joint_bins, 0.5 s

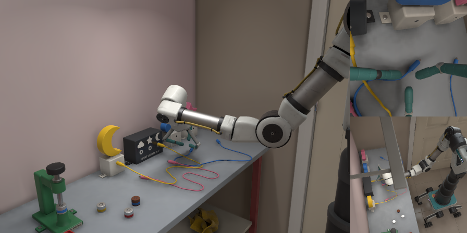R joints 30 -7 -7 69 -34 -96 145, 626 -304 32, 10 -52 -85, -78 -57 25, 27, tips 0 -20 168, 17 10 167, -17 10 167. Torso joints 471. Base. Camera 36 719 520, 52 -81 -29, -85 -53 -2

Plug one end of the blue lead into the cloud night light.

129 128 130 122 128 130 133 40 128 128 128 128 128 128 128 128 128 128 128 128 128
